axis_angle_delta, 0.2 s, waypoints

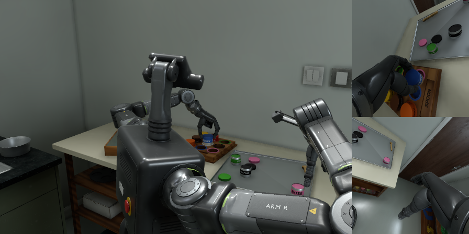R 415 -186 231, 0 0 -100, 94 34 0, 96, tips 15 -12 123, 21 106 124, 4 106 125, -13 107 122, -28 104 102. L 430 508 107, 0 0 -100, -97 24 0, 44, tips 15 -16 124, 24 -75 126, 7 -75 125, -10 -43 56, -22 -42 51. Base. Camera -221 -781 646, 34 89 -29, 93 -36 -1

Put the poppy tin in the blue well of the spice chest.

right position: 0.0 0.0 0.0; rotation: 0.09 0.99 -0.04 0.1
left position: -1.0 4.4 -0.8; rotation: 0.97 0.23 -0.10 0.4; gripper: 3.0; thumb: 0.2 -2.6 -0.6; index: -0.2 1.4 -0.3; middle: 0.0 1.3 -0.4; ring: 0.0 0.0 0.0; little: 0.0 0.0 0.1
base: 0.0 0.0 0.0
